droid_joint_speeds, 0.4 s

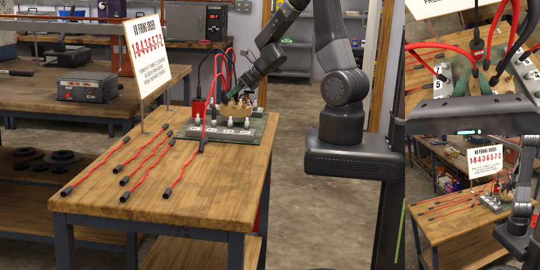R joints 37 27 111 90 19 -109, 463 -214 142, 70 -12 -70, -18 -98 -2, 28. Torso joints 498. Base. Camera 190 1677 576, 19 -94 -30, -98 -20 2

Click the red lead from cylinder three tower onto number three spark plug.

[-0.68, -0.54, 0.23, -1.62, 0.09, 1.91, 0.74, 0.000, 0.000, 0.000, 0.000]
